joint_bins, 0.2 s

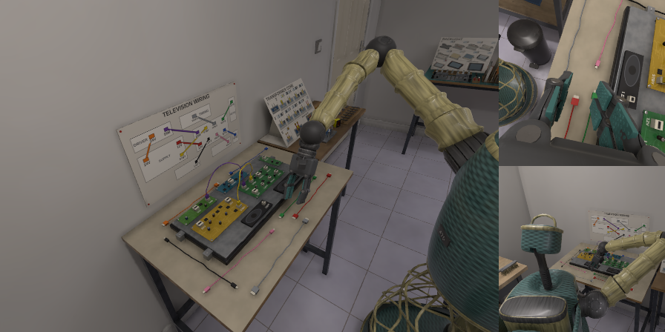R joints 140 53 37 130 111 37 -6, 601 -155 114, 21 45 -87, 90 -44 -1, 40. Torso joints 518. Base. Camera 584 549 718, 20 -81 -55, -98 -20 -7

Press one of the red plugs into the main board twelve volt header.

119 149 118 138 104 94 127 91 128 128 128 128
